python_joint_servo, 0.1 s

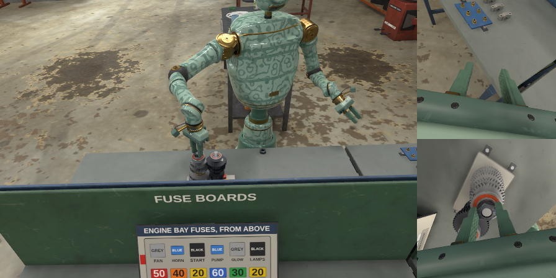R joints 63 71 -59 72 115 -109 -77, 445 -562 231, 1 1 -100, -94 -35 -1, 29. L joints -8 26 -14 121 1 -80 -101, 430 332 127, 74 36 -57, 45 -89 2, 45. Torso joints 454. Base. Camera 1369 -845 1018, -75 27 -60, 38 93 -5
right.servo_j([1.104, 1.231, -1.029, 1.258, 2.012, -1.897, -1.340])
right.gripper.move(0.029)
left.servo_j([-0.141, 0.449, -0.247, 2.118, 0.026, -1.397, -1.757])
left.gripper.move(0.045)
torso.move(0.454)
base.move(0.000, 0.000, 0.000)

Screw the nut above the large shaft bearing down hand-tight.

right.servo_j([1.135, 1.223, -1.065, 1.249, 2.024, -1.901, -0.863])
right.gripper.move(0.001)
left.servo_j([-0.140, 0.450, -0.246, 2.116, 0.028, -1.395, -1.758])
